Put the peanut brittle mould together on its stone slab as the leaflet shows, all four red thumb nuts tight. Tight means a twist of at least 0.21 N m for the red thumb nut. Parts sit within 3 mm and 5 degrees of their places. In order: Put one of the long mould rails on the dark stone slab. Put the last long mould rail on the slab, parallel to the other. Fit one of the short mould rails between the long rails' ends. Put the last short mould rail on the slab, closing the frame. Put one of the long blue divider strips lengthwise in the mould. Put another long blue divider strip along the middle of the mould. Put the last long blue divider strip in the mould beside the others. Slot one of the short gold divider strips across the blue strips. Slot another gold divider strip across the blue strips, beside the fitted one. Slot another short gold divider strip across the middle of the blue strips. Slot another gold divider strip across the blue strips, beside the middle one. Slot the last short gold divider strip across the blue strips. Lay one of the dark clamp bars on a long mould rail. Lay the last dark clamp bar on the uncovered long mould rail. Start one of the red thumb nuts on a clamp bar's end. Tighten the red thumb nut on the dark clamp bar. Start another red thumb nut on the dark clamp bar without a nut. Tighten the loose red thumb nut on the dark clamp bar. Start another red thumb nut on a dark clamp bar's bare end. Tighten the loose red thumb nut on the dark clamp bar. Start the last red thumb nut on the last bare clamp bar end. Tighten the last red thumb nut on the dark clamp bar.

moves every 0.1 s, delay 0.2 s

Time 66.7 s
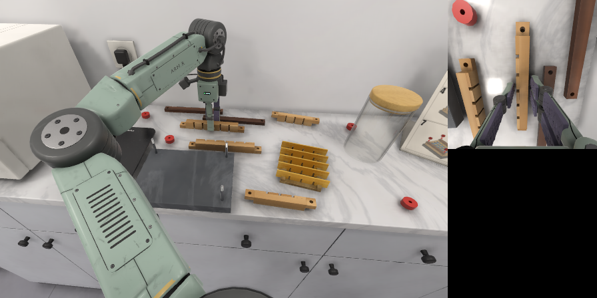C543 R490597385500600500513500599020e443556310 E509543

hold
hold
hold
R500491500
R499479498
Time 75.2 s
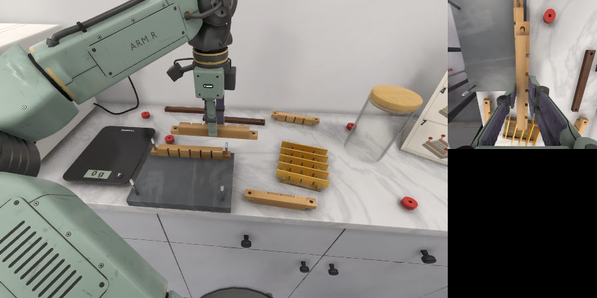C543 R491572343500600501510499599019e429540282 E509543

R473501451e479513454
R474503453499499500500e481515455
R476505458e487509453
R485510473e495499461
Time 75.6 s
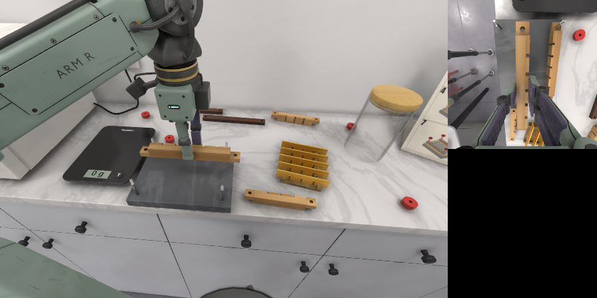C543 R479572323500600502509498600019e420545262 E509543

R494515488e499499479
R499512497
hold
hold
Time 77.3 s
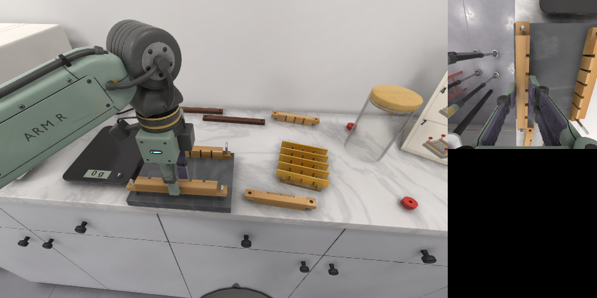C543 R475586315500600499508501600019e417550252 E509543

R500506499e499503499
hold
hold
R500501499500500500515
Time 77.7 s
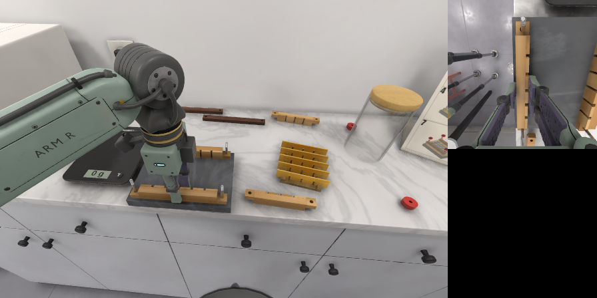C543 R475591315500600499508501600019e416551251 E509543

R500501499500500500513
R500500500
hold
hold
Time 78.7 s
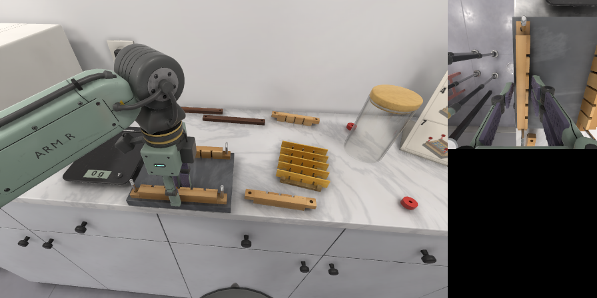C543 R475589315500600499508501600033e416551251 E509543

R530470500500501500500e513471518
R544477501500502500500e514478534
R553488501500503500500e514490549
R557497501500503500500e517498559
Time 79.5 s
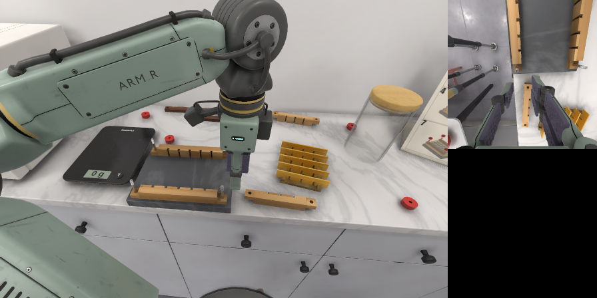C543 R512577315499600499515501599033e431537282 E509543

R543522501500502499500e527511546
R526525500e516508525
R511522500e505505509
R503513500e499504502
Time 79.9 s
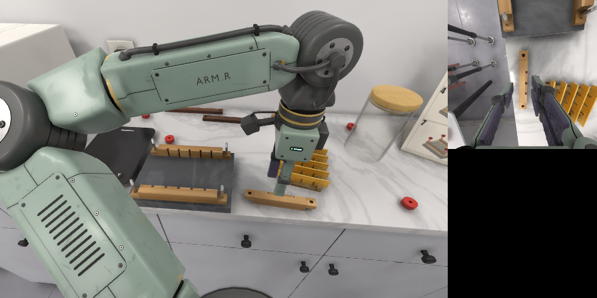C543 R529584315499600500517500598033e442539300 E509543

Re498503501
R500501500
hold
hold
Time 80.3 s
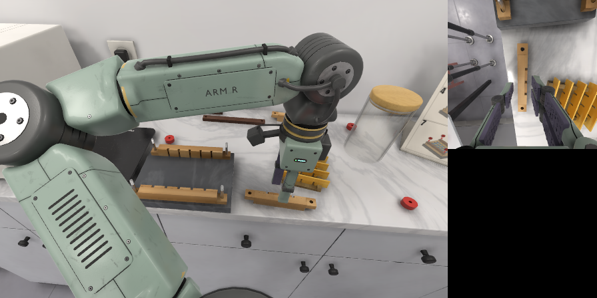C543 R530588315500600500517500598033e442541301 E509543

hold
R499505500
R499510500
R500515501
R500517500
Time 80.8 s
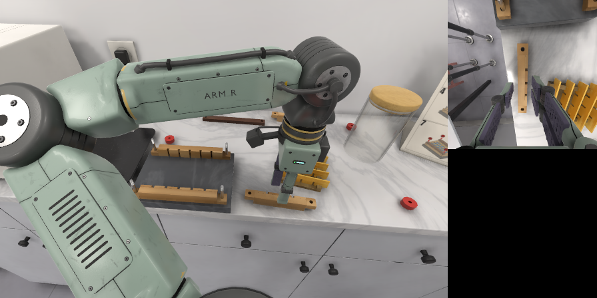C543 R530590315500600500517500598033e442542301 E509543

R500516500
R500511500
R500505500
hold
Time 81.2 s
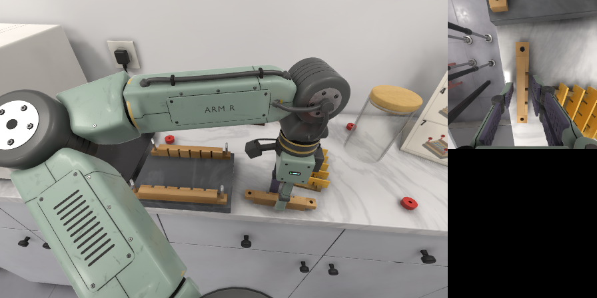C543 R530597315500600500517500598033e441544303 E509543

R500500500
R500500500500500500467
hold
hold
hold
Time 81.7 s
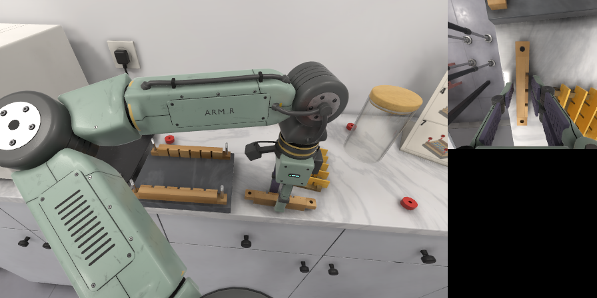C543 R530597315500600500517500598027e441545303 E509543

hold
hold
hold
hold
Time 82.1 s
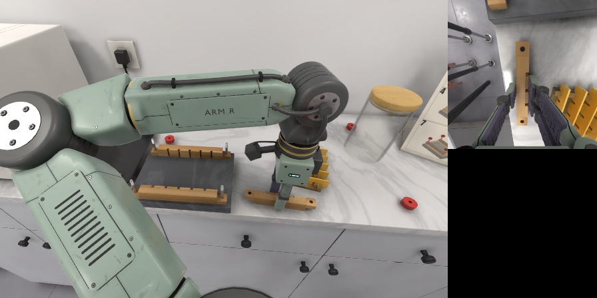C543 R530597315500600500517500598019e441545303 E509543

R499491500e500494496
R498480501e500491494
R494467503500496500500e499487490
R490461505500489500500e497488488
R485465507500476500500e495494489
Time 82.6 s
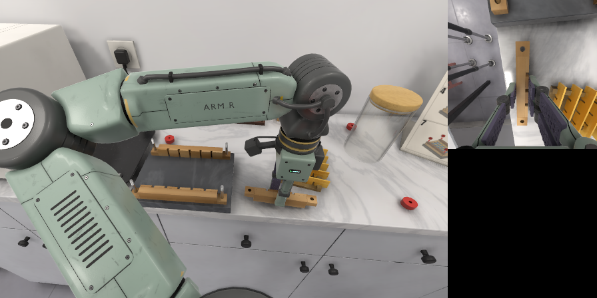C543 R529591316500600500517500599019e441541300 E509543

R482475509500463500500e492491483
R479485510499457500500e491495484
R477490511500456501500e490496483
R476495512500456501500e489497481
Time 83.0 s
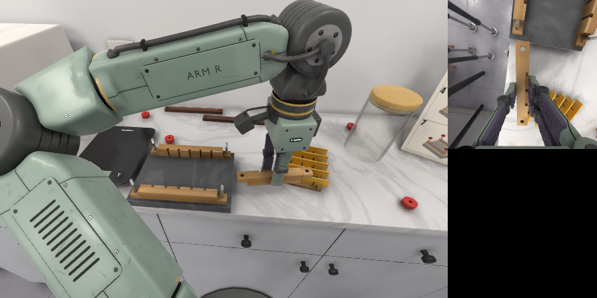C543 R523578319501600500476500597019e437538294 E509543

R475497512500455500500e489499482
R475499512500456500500e489497480
R474500512500456500500e490502484
R473501513500459500500e491502484
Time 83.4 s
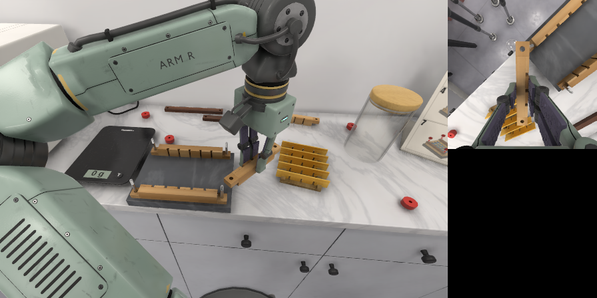C543 R512576324501600500422500562019e432537286 E509543

R474502513500465500500e491506488
R481508509500479501500e491514498
R489513505501491501500e493517503
R496510502e496509502
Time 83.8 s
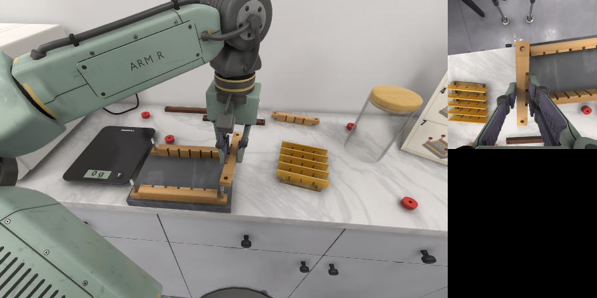C543 R501576329501600500401501512019e428541281 E509543

Re499502500
R500500500
hold
hold
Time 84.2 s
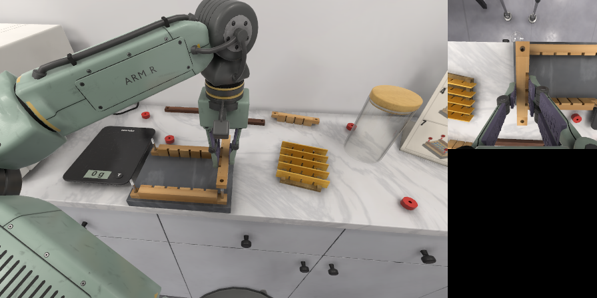C543 R500580330500600501400500508019e427543282 E509543

R501502500
R501505500499500499500
R500506500
R500506500
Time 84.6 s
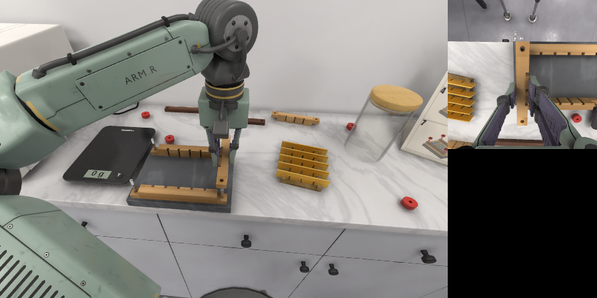C543 R500580330500600500400500508019e427544282 E509543

R500507500
R500508500
R500508500
R500508500
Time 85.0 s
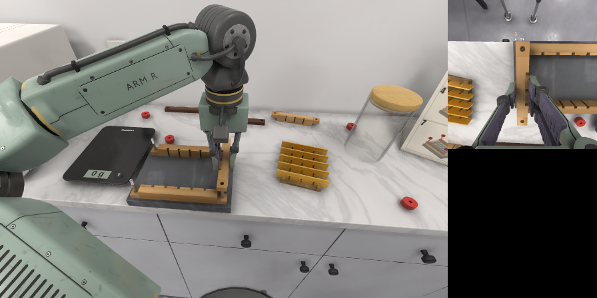C543 R500583330501600500400501508019e426546282 E509543

R500508500
R501509500
R501509500
R500509500
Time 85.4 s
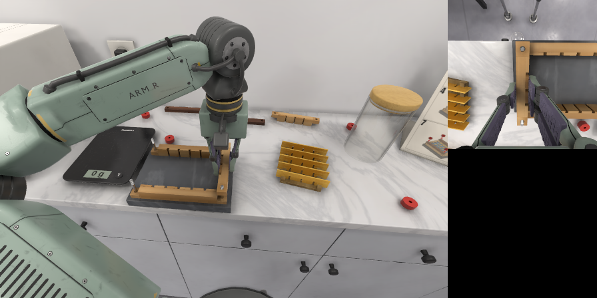C543 R500587330501600500400501508019e426547283 E509543

R500507500e499500498
R500505500
R500502500
hold
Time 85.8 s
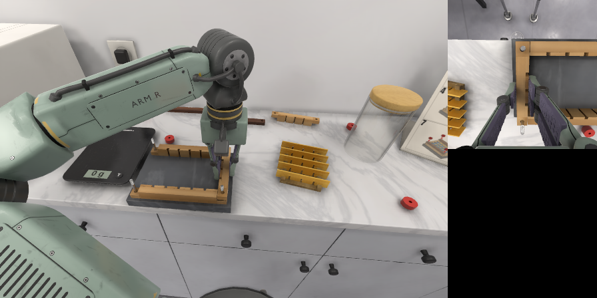C543 R500590330501600499400501508019e425548282 E509543

hold
R500501500500500500514
hold
hold
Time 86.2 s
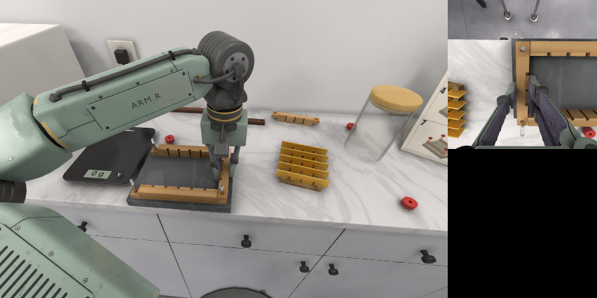C543 R500591330501600500400501508020e425548282 E509543

hold
hold
hold
hold
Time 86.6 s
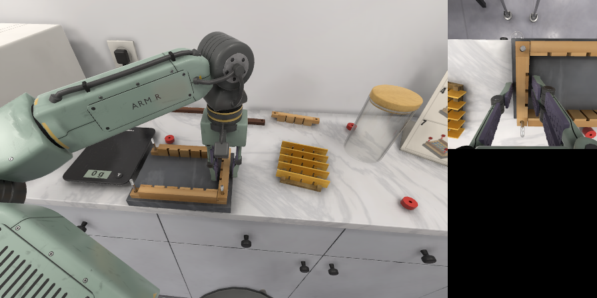C543 R500591330501600500400501508034e425548282 E509543

hold
R500491501
R502482502500501500500
R508471509500502500500
R516467518500505500500
R526474528500514500500e527486533
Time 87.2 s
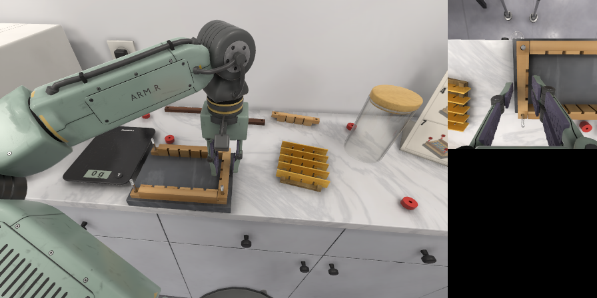C543 R501584332501600500400501509034e427545284 E509543

R532486534500523501500e531493541
R533495536500528501500e532502543
R532499536500531500500e532507541
R532501535501533500500e533510538
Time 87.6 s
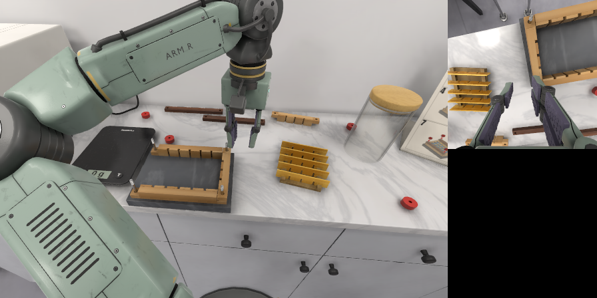C543 R513576345500600499407500537033e440542300 E509543

R532501535501534500500e534510535
R532501535501534500500e536509532
R531501535501533500500e537507528
R532501535501534500500e539508526
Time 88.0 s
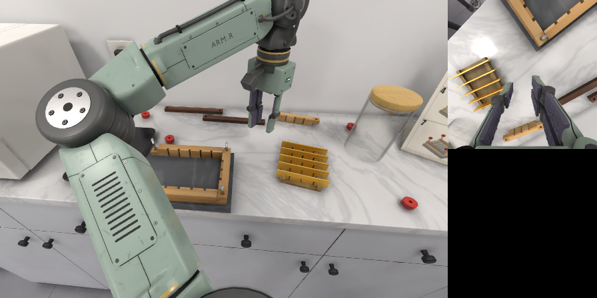C543 R527576360500600499436501576033e455546315 E509543

R532502535501534500500e541506523
R533501536501534500500e543505520
R532501536501533500500e545503517
R533502536501533500500e548502514
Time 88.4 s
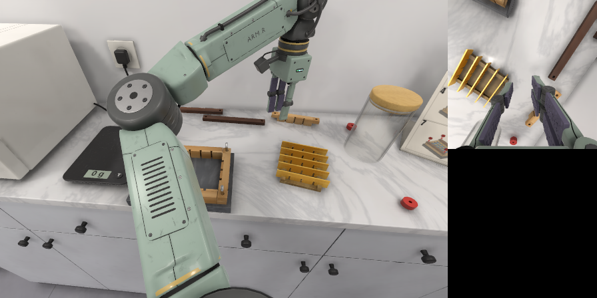C543 R540576374500600499479501598033e473548325 E509543

R532505536502530500500
R530514534502523499500
R527525530502516500500
R517529520501508500500
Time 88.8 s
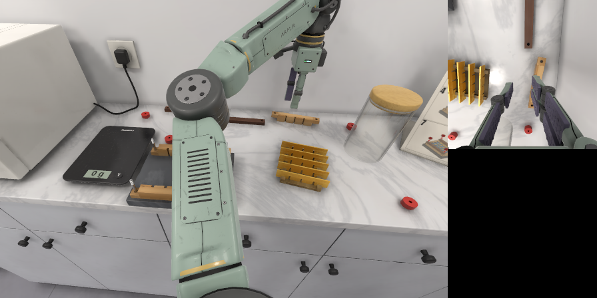C543 R554578389500600499521501598033e494550331 E509543

R507524508
R501514503
R500505501
R500501500501500500500
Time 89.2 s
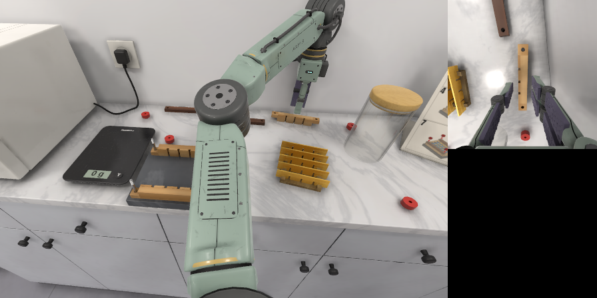C543 R558588394500600499527501596033e499555333 E509543

R500501500
hold
hold
hold
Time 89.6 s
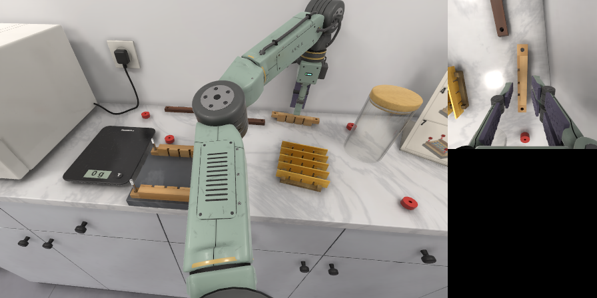C543 R558588394500600500527500596033e498555333 E509543

R500505500
R500510500
R500515500e495504501
R500517500
R500515500
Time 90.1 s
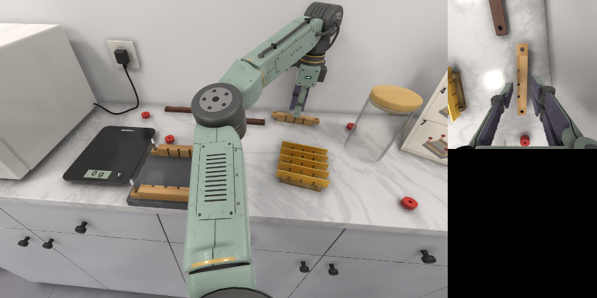C543 R558592394500600500527500596033e497557333 E509543

R500511500
hold
R500502500
R500500500500500500467
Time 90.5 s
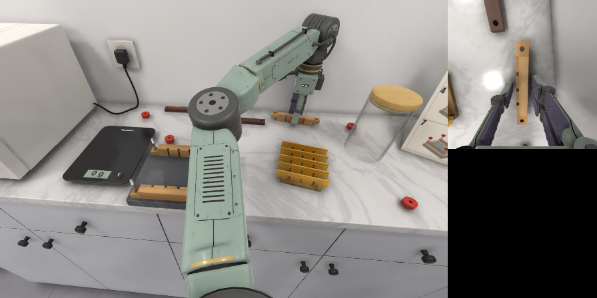C543 R558596394500600500527500596033e496559334 E509543

hold
R500500500
hold
hold
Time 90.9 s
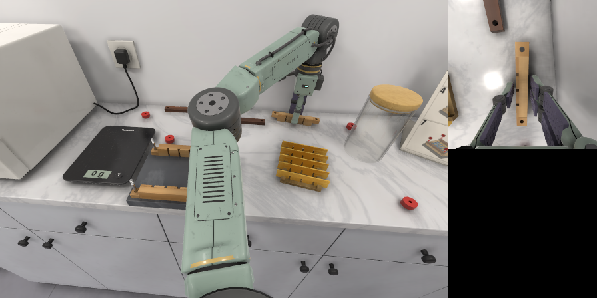C543 R558597394500600500527500596022e496559334 E509543

hold
hold
hold
R499490500
R497479499
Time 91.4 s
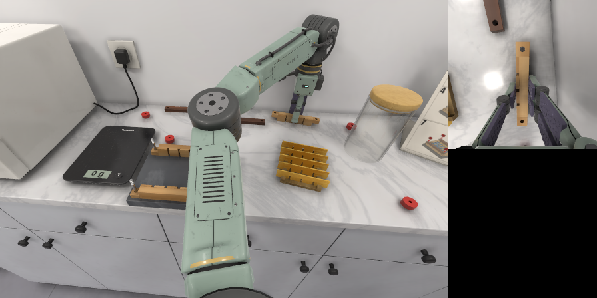C543 R558597394500600500527500596019e496559334 E509543

R490465494
R481457489500498500500e487477492
R469459482500492500500
R459470476500487500500
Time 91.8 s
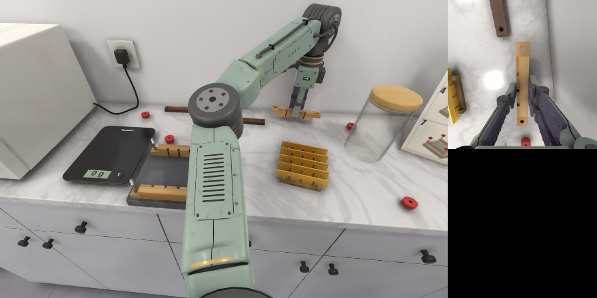C543 R555586393500600500527500596019e494553332 E509543

R454483474499481500500
R452491473499476500500e447489480
R454498474498474500500e449484474
R454500473498473500500e452488473
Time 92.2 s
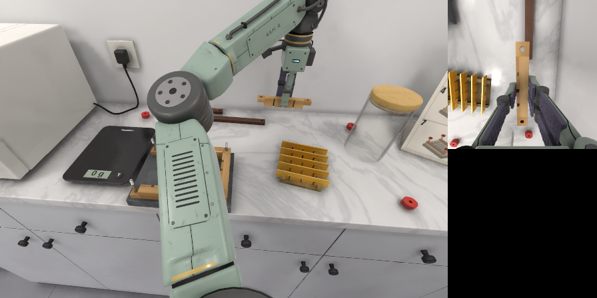C543 R538575383500600501505499600019e473548325 E509543

R454500473499472500500e454494472
R454500474499473500500e457497470
R454500474499473500500e460497468
R454500474499473500500e462497466
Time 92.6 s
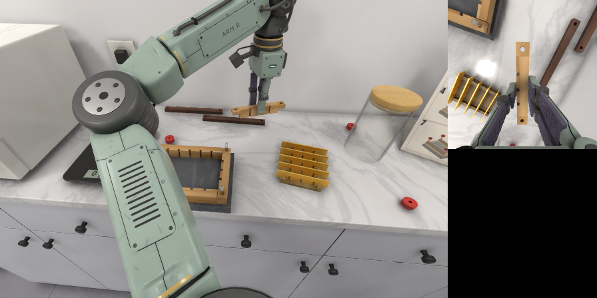C543 R519575371500600501466499594019e453544313 E509543

R454501473499472500500e464497463
R453501473499472500500e467498461
R453500474499472500500e470498460
R454500475499473500500e473498458
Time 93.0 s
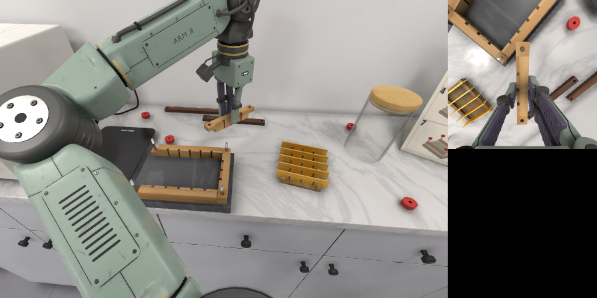C543 R499575360500600501431499573019e437543297 E509543

R453500473499472500500e475498456
R454500473499473500500e479499456
R452500472499474500500e481500454
R452500473499478500500e484502455
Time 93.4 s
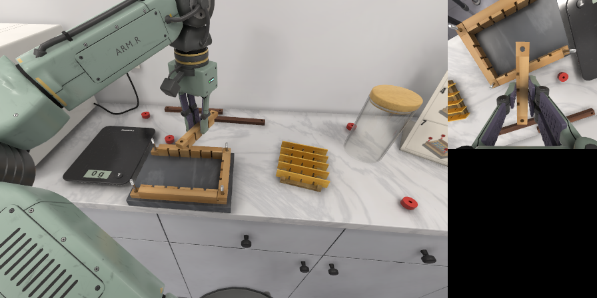C543 R479575349500600500408499540019e426542278 E509543

R452501473500483500500e485506456
R455503474500488500500e487509459
R470510482e491510473
R485516492
